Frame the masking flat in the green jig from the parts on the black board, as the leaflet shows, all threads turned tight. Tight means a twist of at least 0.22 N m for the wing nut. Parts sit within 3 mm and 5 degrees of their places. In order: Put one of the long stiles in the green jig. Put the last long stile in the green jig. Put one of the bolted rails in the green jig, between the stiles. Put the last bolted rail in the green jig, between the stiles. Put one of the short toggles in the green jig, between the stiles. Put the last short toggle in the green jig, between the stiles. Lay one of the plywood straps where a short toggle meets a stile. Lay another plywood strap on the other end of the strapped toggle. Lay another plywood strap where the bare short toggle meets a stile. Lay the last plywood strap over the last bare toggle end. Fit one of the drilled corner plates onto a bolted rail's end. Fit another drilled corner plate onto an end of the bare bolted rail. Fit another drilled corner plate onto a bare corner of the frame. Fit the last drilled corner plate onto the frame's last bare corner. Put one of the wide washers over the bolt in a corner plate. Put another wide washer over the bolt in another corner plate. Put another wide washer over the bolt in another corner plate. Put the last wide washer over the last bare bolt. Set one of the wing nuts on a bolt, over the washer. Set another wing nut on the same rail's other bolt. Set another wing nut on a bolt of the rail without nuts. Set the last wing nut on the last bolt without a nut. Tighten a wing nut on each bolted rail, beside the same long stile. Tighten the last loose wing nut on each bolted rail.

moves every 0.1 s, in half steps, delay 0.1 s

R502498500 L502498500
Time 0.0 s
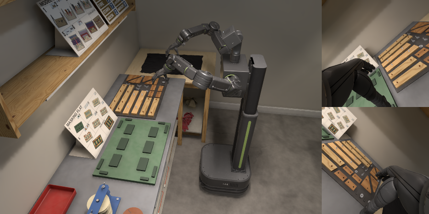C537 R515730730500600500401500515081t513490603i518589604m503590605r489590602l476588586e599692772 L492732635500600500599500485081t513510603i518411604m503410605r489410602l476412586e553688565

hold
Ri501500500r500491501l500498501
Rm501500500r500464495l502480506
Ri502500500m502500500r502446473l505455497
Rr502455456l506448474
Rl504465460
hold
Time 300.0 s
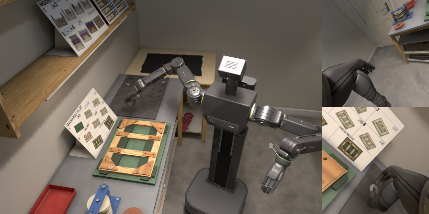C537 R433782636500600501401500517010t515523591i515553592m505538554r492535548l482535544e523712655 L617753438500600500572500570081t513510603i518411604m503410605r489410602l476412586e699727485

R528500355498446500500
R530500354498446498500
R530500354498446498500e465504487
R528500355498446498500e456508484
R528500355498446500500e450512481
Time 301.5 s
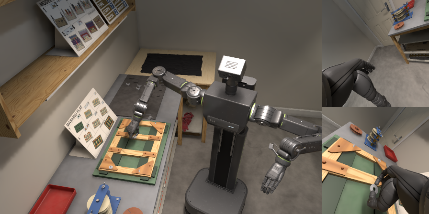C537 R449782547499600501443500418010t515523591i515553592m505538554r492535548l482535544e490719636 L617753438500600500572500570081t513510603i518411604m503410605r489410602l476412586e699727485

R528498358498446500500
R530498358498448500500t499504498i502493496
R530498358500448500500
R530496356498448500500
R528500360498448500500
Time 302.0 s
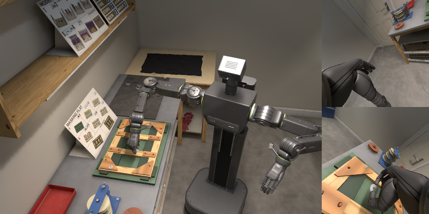C537 R454783518500600501477501403010t514523591i516553592m505538554r492535548l482535544e475727615 L617753438500600500572500570081t513510603i518411604m503410605r489410602l476412586e699727485

R526516375498454500500
R522532395498462500500
R515532432498474502500
hold
hold
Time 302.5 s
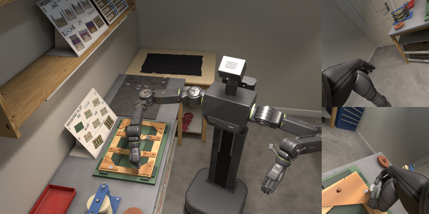C537 R459787495500600500506500400010t514523591i516553592m505538554r492535548l482535544e469735592 L617753437500600500572500570081t513510603i518411604m503410605r489410602l476412586e699728485

hold
hold
hold
hold
hold
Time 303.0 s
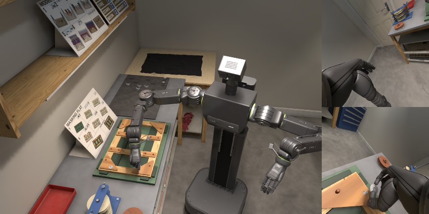C537 R459787495499600500507500400010t514523591i516553592m505538554r492535548l482535544e469736591 L617753438500600500572500570081t513510603i518411604m503410605r489410602l476412586e699728485

R500498504
hold
R500498504
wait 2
R500512502
R500524502
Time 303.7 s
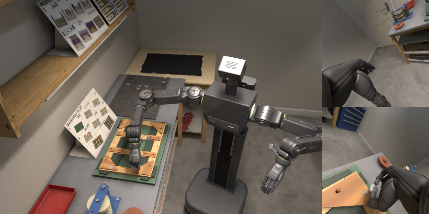C537 R459787495499600500507500400010t514523591i516553592m505538554r492535548l482535544e469736591 L617753438500600500572500570081t513510603i518411604m503410605r489410602l476412586e699728485

R500524502e499502494
hold
hold
R502500502
hold
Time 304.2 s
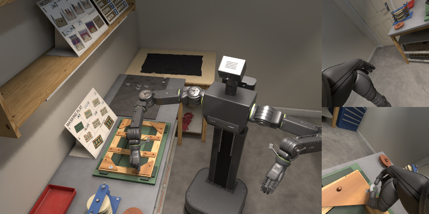C537 R459791495499600500507500400010t514523591i516553592m505538554r492535548l482535544e469736591 L617753438500600500572500570081t513510603i518411604m503410605r489410602l476412586e699728485

hold
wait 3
Rt500504498i500494497
hold
R500500502
R500504498502500498500
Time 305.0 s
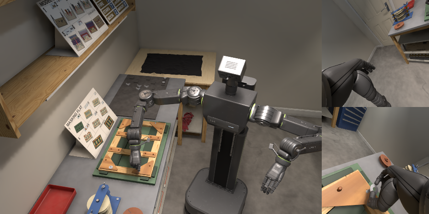C537 R459791495499600500507500400010t515523592i515553592m505538554r492535548l482535544e469736591 L617753438500600500572500570081t513510603i518411604m503410605r489410602l476412586e699728485

R500508496
R502512498
R502514500
R500514502
R500512502
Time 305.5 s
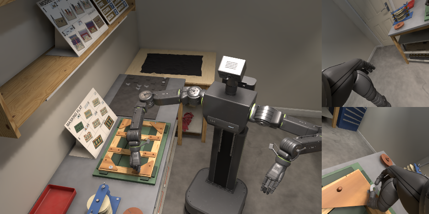C537 R459793494500600501507501400010t515523592i515553592m505538554r492535548l482535544e469737589 L617753438500600500572500570081t513510603i518411604m503410605r489410602l476412586e699728485

R500512502
R500514502
R500514502
R502514502
R502514502
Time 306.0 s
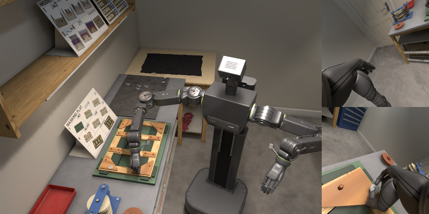C537 R459796495500600501507501400010t515523592i515553592m505538554r492535548l482535544e469738589 L617753438500600500572500570081t513510603i518411604m503410605r489410602l476412586e699728485

R500514502
R500512502
hold
R502504502
hold
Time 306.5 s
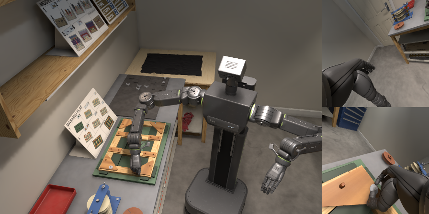C537 R459799495500600501507500400010t515523592i515553592m505538554r492535548l482535544e469739589 L617753438500600500572500570081t513510603i518411604m503410605r489410602l476412586e699728485

hold
hold
Ri501495498
Rt500502499i500498499
Rt500499500i500501500
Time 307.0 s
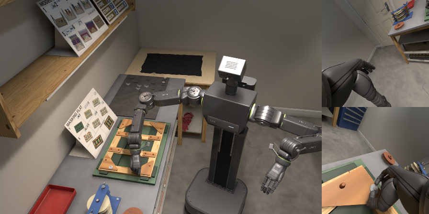C537 R459799495500600501507501400010t515523591i515553592m505538554r492535548l482535544e469739589 L617753438500600500572500570081t513510603i518411604m503410605r489410602l476412586e699728485

hold
Rt500497500i500502500
Rt500497500i500503500
Rt499495500i499505500
Rt499494501i499509500m500499504r500498502l500500501
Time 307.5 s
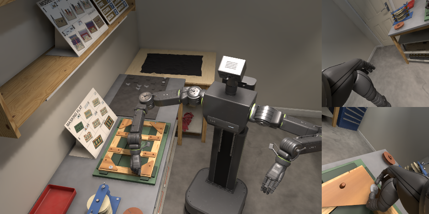C537 R459799495500600501507501400014t515520591i515555592m505538554r492535548l482535544e469739589 L617753438500600500572500570081t513510603i518411604m503410605r489410602l476412586e699728485

Rt499497500i499507500m500500505r500499505l501498503
Rm500500505l500499503
Rt500500499m500500505r500500503l501498503
R500486502r500499502l500498503
R500468502r500500502l501499502
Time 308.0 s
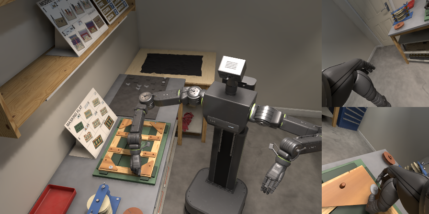C537 R459799495500600501507501400021t514516591i514563592m505537561r492534553l482533547e469739589 L617753438500600500572500570081t513510603i518411604m503410605r489410602l476412586e699728485

R501440510r500500502
R500414520l500500501
R499412550500498500500r500500501l500500501
R500428584500494500500
R499456615500492500500
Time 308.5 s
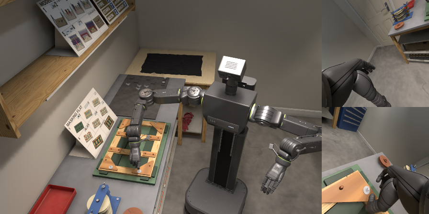C537 R459786499500600500507500400021t514516590i514563592m505537562r492534555l482532549e469735593 L617753438500600500572500570081t513510603i518411604m503410605r489410602l476412586e699728485

R499476633500492500500
R500490639500490498500
R500496639500490498500
R500498639502490498500
R498498641502492500500e558462599
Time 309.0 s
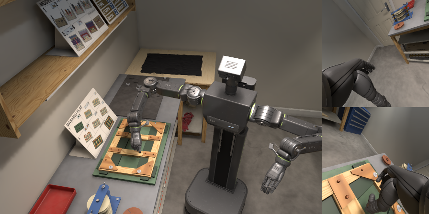C537 R458782525500600499513500401021t514516590i514563592m505537562r492534555l482532550e475727615 L617753438500600500572500570081t513510603i518411604m503410605r489410602l476412586e699728485

R498498641502492500500e564466592
R500498641500492498500e569472588
R500500641500490498500
R500500641500490498500
R500498637502490500500
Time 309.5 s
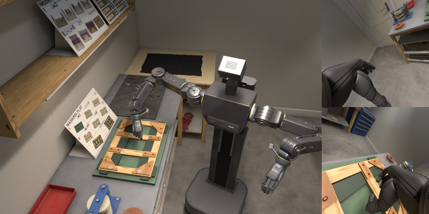C537 R458781553500600500519500402021t514516590i514563592m505537562r492534555l482532550e489720634 L617753438500600500572500570081t513510603i518411604m503410605r489410602l476412586e699728485

R499498633502492500500
R499498615502492500500
R501500592
R500500560
R501500532
